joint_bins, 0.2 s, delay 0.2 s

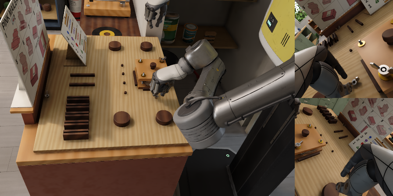R joints -10 65 -2 134 60 -61 6, 456 -395 156, 0 0 -100, 85 52 0, 6, tips 16 35 134, 17 67 135, 6 47 80, -11 44 71. L joints 52 17 -97 116 10 -109 121, 440 -51 51, 7 2 -100, -98 -18 -8, 6, tips 16 -35 134, 17 -67 136, 7 -47 80, -11 -44 71. Torso joints 821. Base. Camera 581 695 735, -10 -72 -69, -99 2 11

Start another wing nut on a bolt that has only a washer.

128 128 128 128 128 128 128 14 128 128 128 128 128 128 128 128 128 128 128 128 127 128 127 125 127 130 128 15 128 128 128 128 128 128 128 128 128 128 128 128 128 128 128 128
